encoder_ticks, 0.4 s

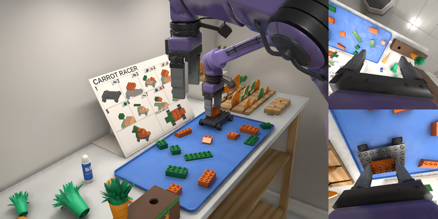R joints 118 54 50 96 -51 -85 73, 528 -313 61, 1 0 -100, 24 97 0, 63. L joints 151 32 51 93 -6 -111 80, 463 162 330, 0 0 -100, 0 100 0, 94. Torso joints 658. Camera 217 820 574, 39 -83 -40, -91 -41 -5
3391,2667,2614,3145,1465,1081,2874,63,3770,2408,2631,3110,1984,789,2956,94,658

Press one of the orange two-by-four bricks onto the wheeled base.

3353,2662,2628,3127,1454,1091,2864,53,3764,2400,2632,3099,1987,786,2954,94,656
